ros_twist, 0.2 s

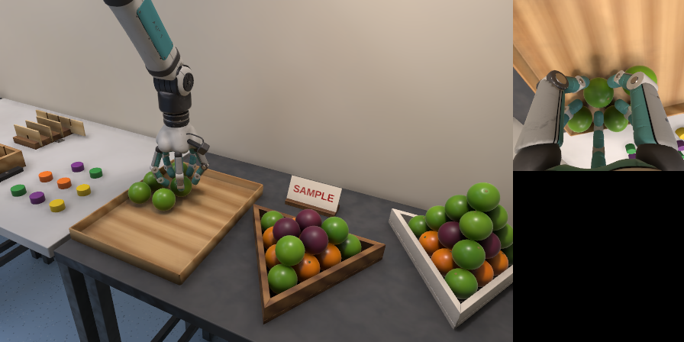R 592 286 906, 0 0 -100, -67 74 0, 57, tips 0 -36 147, 34 -11 147, 22 30 146, -22 30 146, -35 -11 147. Base. Camera 194 -467 1404, 57 66 -49, 77 -64 4

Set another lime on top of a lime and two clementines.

twist: {linear: {x: 0.000, y: -0.001, z: -0.037}, angular: {x: 0.00, y: 0.00, z: 0.00}}
gripper: {position: 0.046}
thumb: {thumb_x: 0.000, thumb_y: 0.035, thumb_z: 0.000}
index: {index_x: -0.034, index_y: 0.009, index_z: 0.000}
middle: {middle_x: -0.018, middle_y: -0.023, middle_z: 0.000}
ring: {ring_x: 0.018, ring_y: -0.025, ring_z: 0.000}
little: {little_x: 0.033, little_y: 0.013, little_z: 0.000}
cmd_vel: {linear: {x: 0.000, y: 0.000}, angular: {z: 0.00}}
